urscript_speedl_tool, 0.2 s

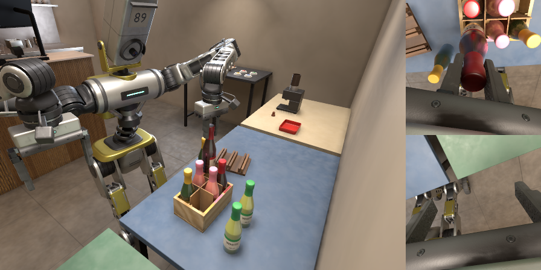R -304 322 390, 0 100 0, -68 0 -73, 110. L 40 372 675, 0 100 0, -78 0 -62, 28. Base. Camera 663, 2 49 87, 100 -4 0

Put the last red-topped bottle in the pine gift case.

speedl(in_tool([0.000, 0.000, 0.000, 0.00, 0.00, 0.00]), a=5) # right
rq_move(0) # right
speedl(in_tool([-0.002, 0.001, 0.079, 0.00, 0.00, 0.00]), a=5) # left
rq_move(254) # left
set_base([0.000, 0.000, 0.00])
